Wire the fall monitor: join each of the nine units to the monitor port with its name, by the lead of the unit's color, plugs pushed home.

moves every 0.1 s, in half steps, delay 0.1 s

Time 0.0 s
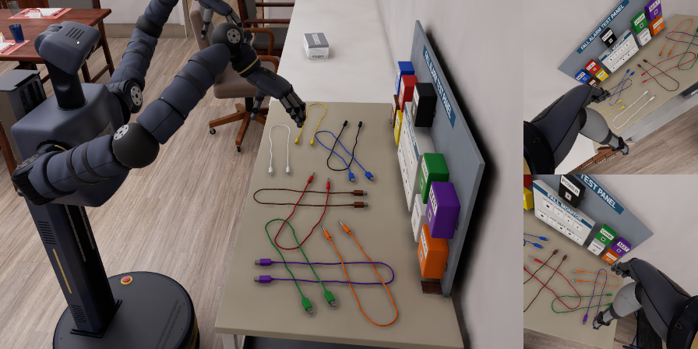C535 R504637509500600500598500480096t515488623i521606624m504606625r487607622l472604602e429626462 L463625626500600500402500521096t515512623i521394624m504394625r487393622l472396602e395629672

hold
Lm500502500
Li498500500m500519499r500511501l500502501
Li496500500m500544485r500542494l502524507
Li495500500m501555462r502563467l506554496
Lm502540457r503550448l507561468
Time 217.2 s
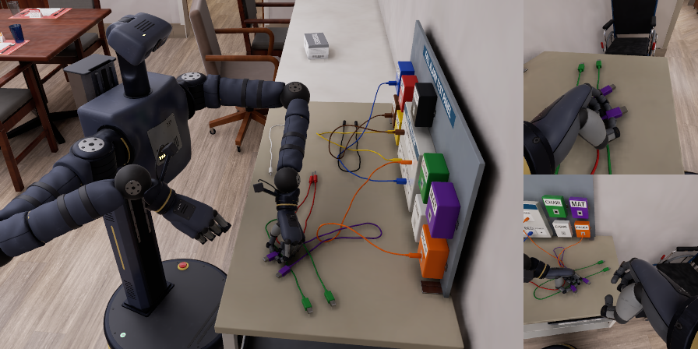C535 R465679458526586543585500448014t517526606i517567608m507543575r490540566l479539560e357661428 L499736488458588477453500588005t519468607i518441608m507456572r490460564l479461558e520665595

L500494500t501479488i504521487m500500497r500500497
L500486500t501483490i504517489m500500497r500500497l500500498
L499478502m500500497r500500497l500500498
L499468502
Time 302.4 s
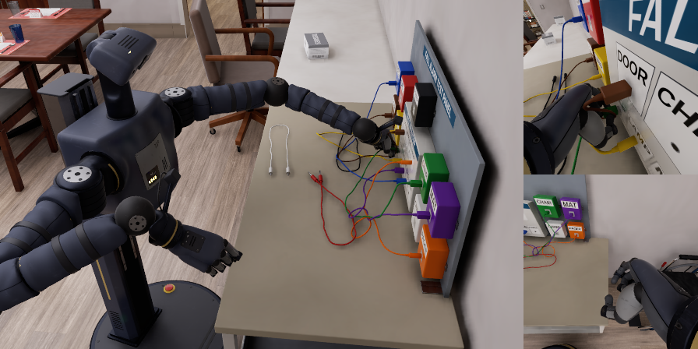C535 R471679434522586545590500457014t517526606i517567608m507543575r490540566l479539560e367661393 L605723596551586496480507402002t517463605i517436609m506456564r490458557l478459552e505666608

Lt501507502i500500499m500501508r500501505
Lt500506500i500499499m500500506l500500504
L500500497t500504500i500499499m500499502r500500502l500500502
L487500500500496503500m500499502
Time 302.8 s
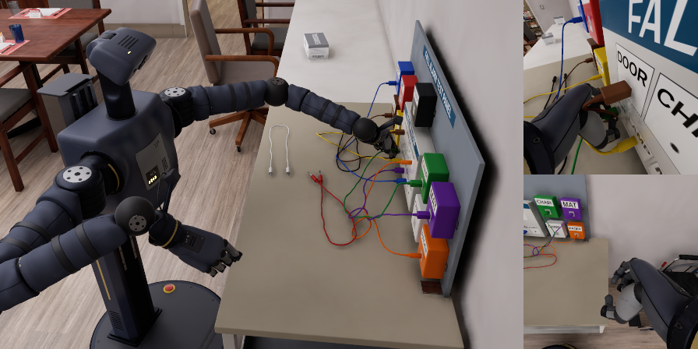C535 R471679434522586545590500457014t517526606i517567608m507543575r490540566l479539560e367661393 L605723596551586496480507402008t518470606i518436608m506457573r490459563l479461558e505666608

L474500505500492503500m500499502r500500502e495490514
L468498506500490500500m500499501r500500502e495488516
L472498507500492500500t500499500i500501500
L483500502t500498500
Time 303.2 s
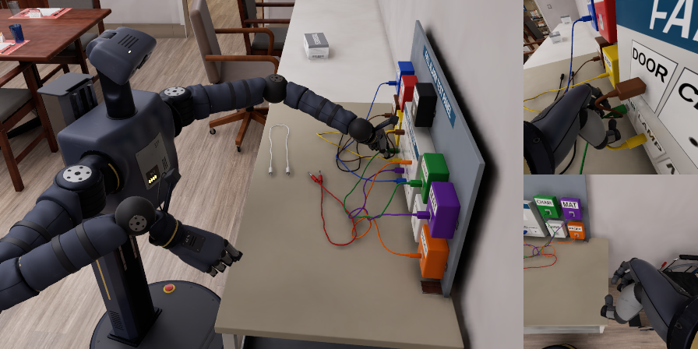C535 R471679434522586545590500457014t517526606i517567608m507543575r490540566l479539560e366661393 L600723597551586499486507401010t518471607i518436607m506456574r490460566l479461559e504665611

L494500501500498500500
hold
Lt500497500i500504501
Lt500496500
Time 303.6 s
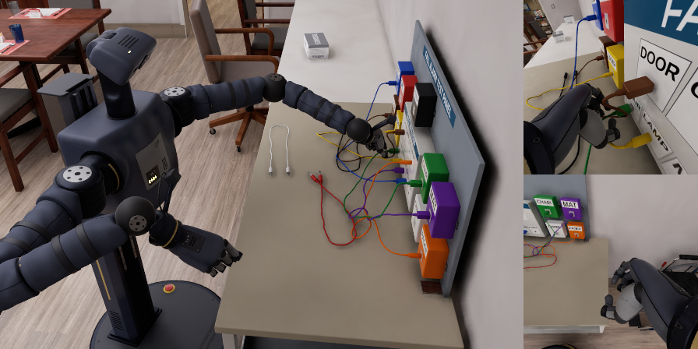C535 R471679434522586545590500457014t517526606i517567608m507543575r490540566l479539560e366661393 L599723598551586500487507401008t518470607i518437607m506456574r490460566l479461559e504665612

Li501505500
Lt500497500i501506500
Li501506500
Lt500498500i501505500
